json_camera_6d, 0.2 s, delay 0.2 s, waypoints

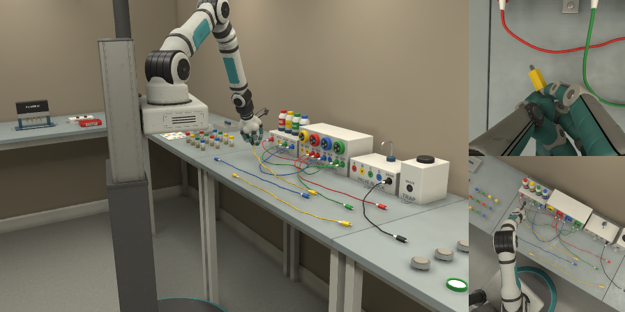R 94 -59 2091, 25 76 60, -33 65 -68, 20, tips 0 30 94, 8 -2 147, -4 -9 130, 7 -13 111, -11 -3 149. Base. Camera 578, -3 -96 -27
{"arm": {"position": [0.094, -0.059, 2.091], "rotation": [0.908, 0.029, -0.417, -0.334, 0.653, -0.680], "gripper": 0.020, "thumb": [0.000, 0.030, 0.094], "index": [0.008, -0.002, 0.147], "middle": [-0.004, -0.009, 0.130], "ring": [0.007, -0.013, 0.111], "little": [-0.011, -0.003, 0.149]}, "base": [0.000, 0.000, 0.000]}

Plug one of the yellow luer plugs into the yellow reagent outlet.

{"arm": {"position": [0.125, -0.068, 2.119], "rotation": [0.745, 0.103, -0.659, -0.530, 0.692, -0.491], "gripper": 0.024, "thumb": [0.000, 0.028, 0.099], "index": [0.002, -0.002, 0.144], "middle": [-0.009, -0.012, 0.123], "ring": [0.010, -0.014, 0.105], "little": [-0.006, -0.003, 0.147]}, "base": [0.000, 0.000, 0.000]}
